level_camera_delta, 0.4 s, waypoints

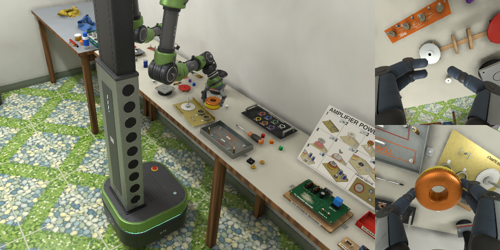R 180 975 1603, 1 100 -1, -86 1 51, 79, tips 0 -48 145, 12 49 147, -12 49 147. L -89 999 2088, 6 100 7, 18 6 -98, 34, tips 0 26 129, 12 -25 130, -12 -25 130. Base. Camera 1101, 2 58 82, 100 -4 0

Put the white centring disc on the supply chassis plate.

R366512622500497501485t500540491i500467495m500466495 L490539526493499507501t500500500i500500500m500500500 B500500500
